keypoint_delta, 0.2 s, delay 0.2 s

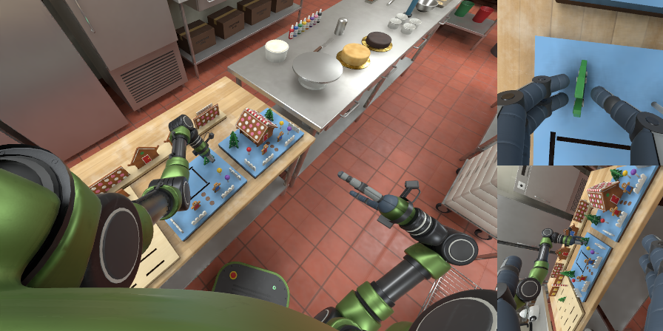R 285 526 252, -57 36 74, 60 80 7, 126, tips 0 -75 146, 12 74 147, -12 74 147. L -202 867 564, 8 98 19, 74 7 -67, 23, tips 0 21 145, 12 -20 146, -12 -20 147. Base. Camera 1773, 0 86 51, 100 0 0

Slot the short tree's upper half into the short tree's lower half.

R500500500500500500500500500t500500500 L482444470502501505485501497t500501500i500500500m500500500 B500500500
